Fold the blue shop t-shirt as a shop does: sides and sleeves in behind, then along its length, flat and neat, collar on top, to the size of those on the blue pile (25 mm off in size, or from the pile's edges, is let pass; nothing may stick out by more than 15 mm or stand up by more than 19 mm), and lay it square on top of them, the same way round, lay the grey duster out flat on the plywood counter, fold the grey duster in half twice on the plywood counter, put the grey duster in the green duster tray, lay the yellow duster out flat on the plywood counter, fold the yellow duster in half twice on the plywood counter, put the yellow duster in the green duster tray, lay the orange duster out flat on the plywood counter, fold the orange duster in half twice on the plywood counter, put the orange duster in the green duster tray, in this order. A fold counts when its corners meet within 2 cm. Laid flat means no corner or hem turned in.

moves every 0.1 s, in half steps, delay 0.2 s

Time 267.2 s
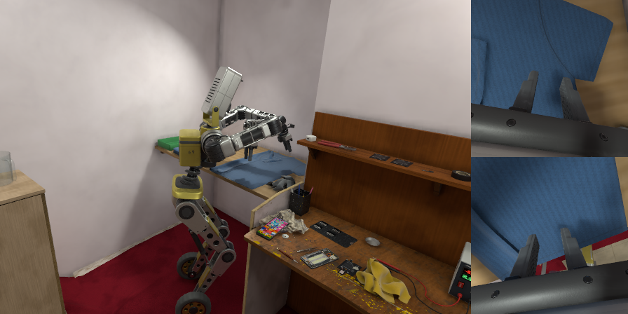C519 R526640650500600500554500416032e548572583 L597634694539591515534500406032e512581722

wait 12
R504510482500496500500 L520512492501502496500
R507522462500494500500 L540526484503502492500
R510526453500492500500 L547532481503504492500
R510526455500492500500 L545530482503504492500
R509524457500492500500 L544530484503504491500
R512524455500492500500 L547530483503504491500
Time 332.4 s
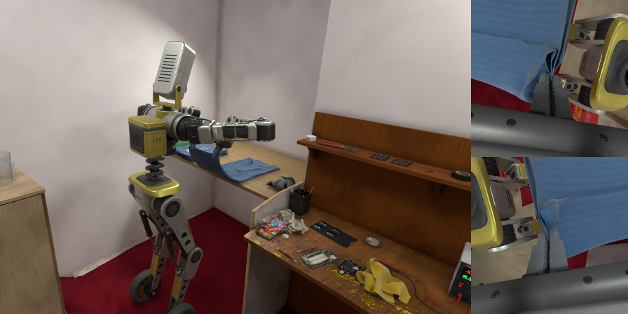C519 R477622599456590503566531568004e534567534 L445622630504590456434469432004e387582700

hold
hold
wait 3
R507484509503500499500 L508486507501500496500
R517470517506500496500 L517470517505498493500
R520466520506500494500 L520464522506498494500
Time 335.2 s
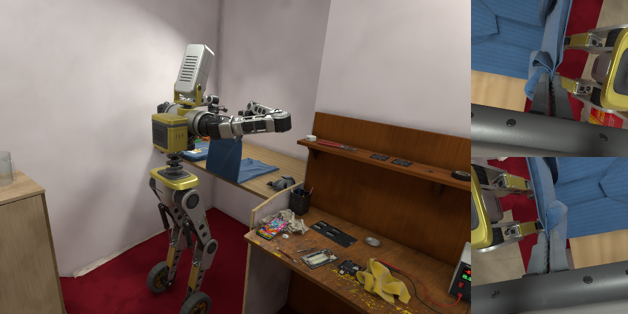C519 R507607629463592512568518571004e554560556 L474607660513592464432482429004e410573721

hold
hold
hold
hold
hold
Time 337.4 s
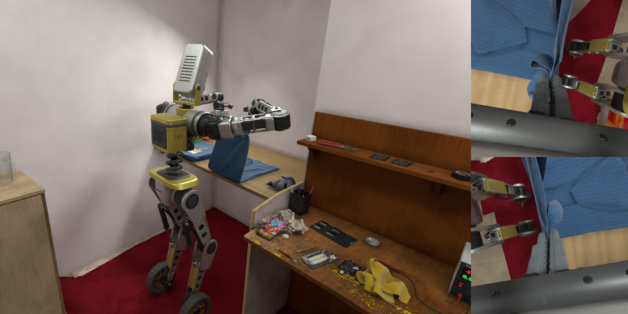C519 R518604641472594520569505572004e554559561 L486604671521594472430495428004e413572720

R544508543506502494500e502500520 L546508544507500492500
R546514544507502492500 L546514544507498492500
R548520545507500492500 L546520544507498492500
R548524545507500492500 L545524546506500494500e518504496
R545528546508500494500 L545528546508500494500
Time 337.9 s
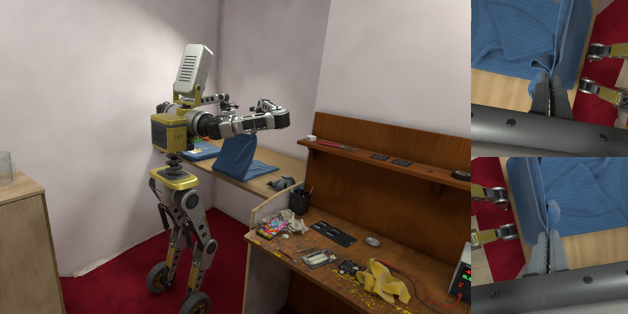C519 R530605652478594527570496572004e554559567 L499605683528594479431504428004e418572719

R544530543509500493500 L544530543509500493500
R543532541507500492500 L543534541507500492500
R541534540507500492500 L541534540507500492500
R539538539506500494500 L539538539506500494500
R540542537508502494500e499516521 L538542537506500494500
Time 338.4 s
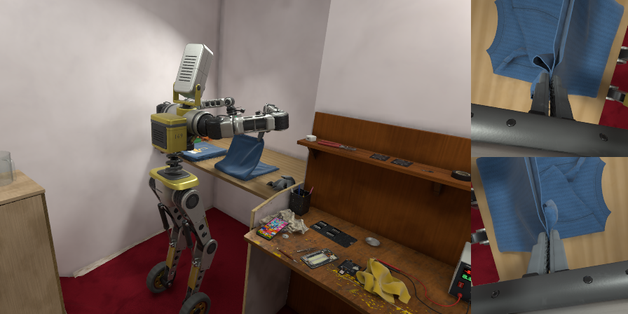C519 R543613664484593532569487572004e555563574 L511613695533593485431513429004e423575718

R538548537509502493500 L538548537507498492500
R537552534507500492500 L537552534509498493500
R535552534507500492500 L533552533508500494500
R532550530509500493500 L532552530506500494500
R529550527509500493500 L528552529507500492500e513518492
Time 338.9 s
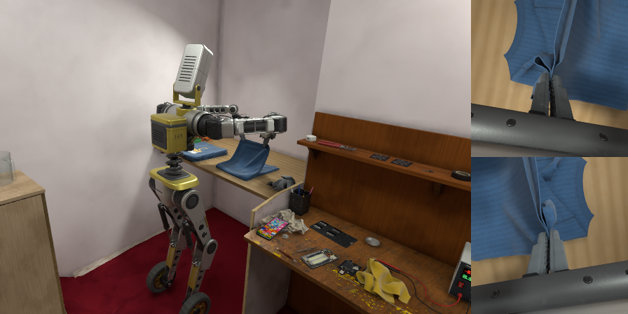C519 R554625674489592538568479570004e554569581 L522625705539592491432522430004e428581715

R527548526506500494500 L525548526506500494500
R525546524506500494500 L523544525506500494500
R522544523506502494500 L524544523506500494500
R522542521506502496500 L522542521506498496500
R520540520504500495500 L521540518506500496500
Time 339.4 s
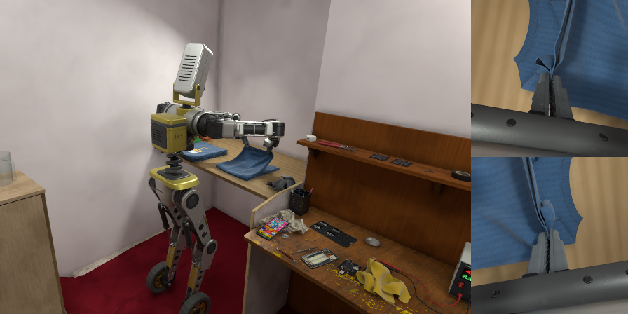C519 R561639681494590544566471569004e553577587 L529639712544590496433529432004e433587713

R519542517505500493500 L517542517506500494500
R516540516506500494500e493518513 L516542516505500493500
R514538514506500496500e493518514 L512538515504500495500
R510522508 L508522507
hold
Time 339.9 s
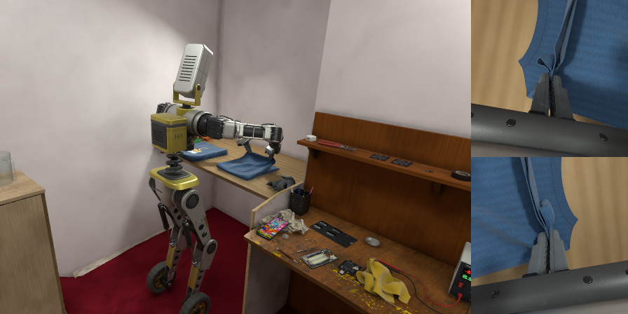C519 R567650686499588548565464567004e551583592 L535651717548588500435536433004e437594709

hold
R500500500501500498500
hold
hold
hold
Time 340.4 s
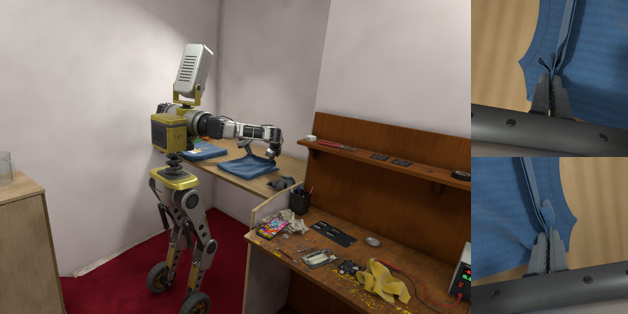C519 R568653687500587549564463567004e551585594 L536653718549587501435537433004e438595708

hold
R500498500
R498498499
hold
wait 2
R504508501490502503500 L504508506497498509500
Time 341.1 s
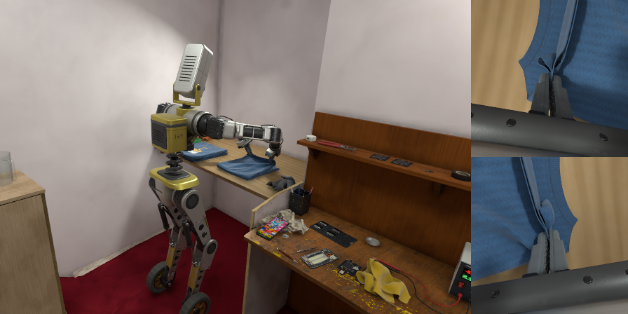C519 R567653687500587549564463567004e551585593 L536653718549587501435537433004e438595708

R507516505480502508500 L509514512491498518500
R506518506478502509500 L513516511490498522500
R505516504480502508500 L511516510491498520500
R505514504483502507500 L509512510492498516500
R503514503483502507500 L502508505493498513500
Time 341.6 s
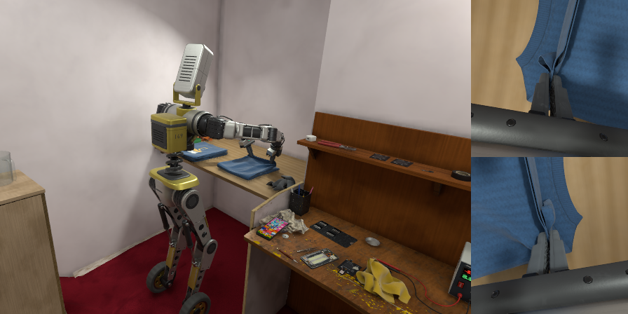C519 R569656688495593537567475570004e547586601 L538656720537593496432524431004e447594702

R505512504485502505500 L497506501e549488445
R501508503488502504500
R500504500492500504500
L499500502502500501500
hold
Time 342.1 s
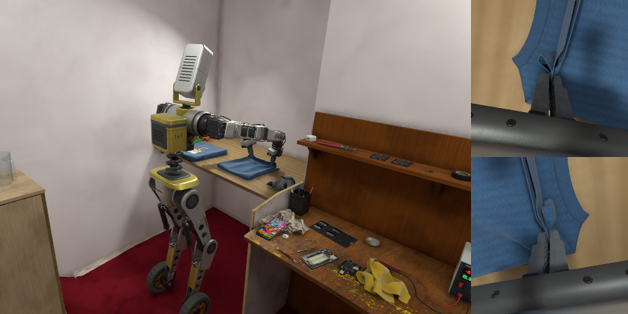C519 R569659689490596525569489571004e537589616 L538658721531595493431517429004e462591687

hold
R502500501500500500510 L499502502500500500507
R502502501500500500507
hold
hold
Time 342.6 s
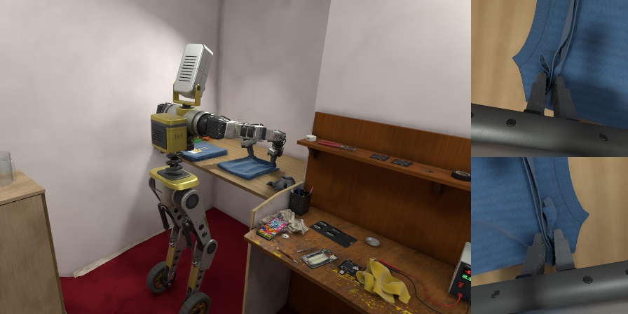C519 R570659689490596524569489572014e535590618 L538658721530595493431517429011e462591687

hold
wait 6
R504500501504500495505 L501500503505498498505e468516537
R503500503510500491500 L501502504510498495500e446526557
R503498503513500488507 L500506506512498491509
R505500504514500486500 L505504504512500489500
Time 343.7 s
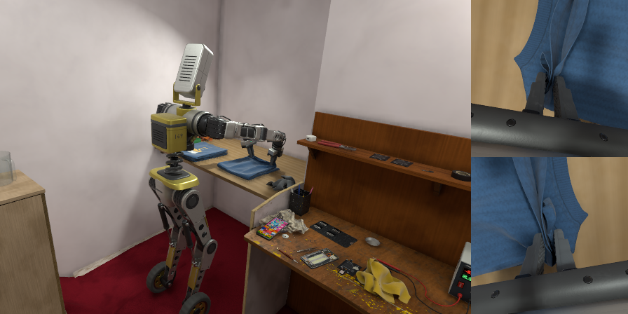C519 R570659689492596526569486571016e536590617 L538658722531595496432520429016e459592690

R507500505515502486500 L508502507514500490500
R509500510513502488500 L511502512514498490500
R514498514510500489500 L514502515512498491500
R519500517510500491500 L516502521512500491500
R521502518508500490500 L519502524512500491500
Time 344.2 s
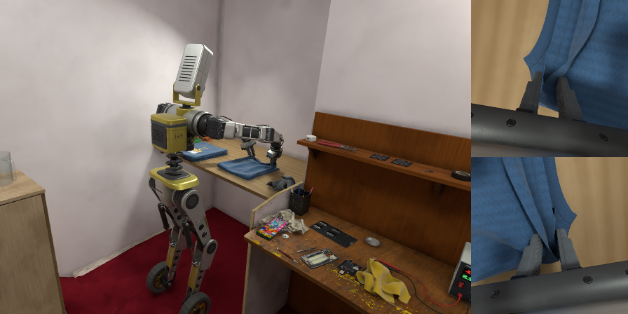C519 R572659691504592538566469568022e544588606 L540659724540591508435534432022e450596698

R520500520508500488500 L519502524512500491500
R519500519508500488500 L515500522512498491500
R517500512508502488500 L510500519513498494500
R513494507507502492504 L506494513510500495504
R510472501501500498500 L502472507503500499500
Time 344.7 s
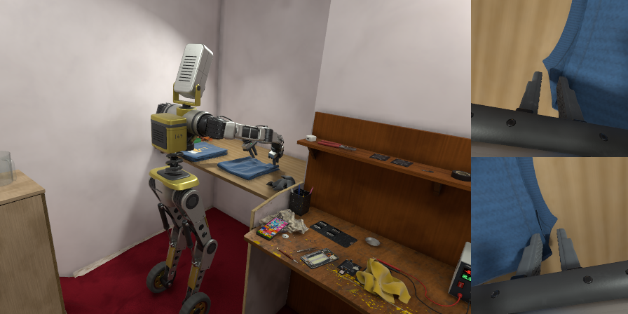C519 R578659696515588546562456565022e543590607 L545659730547586519439547436022e453597696

R504452495495500502507 L492452506496500505511
R496444486492502506500e512456489 L482444498492498510500
R488446473489502507507 L471446486489498513507
R479450458487502508500 L455450471488498515500e463468540
R475458457487502506500 L451456466490498516500
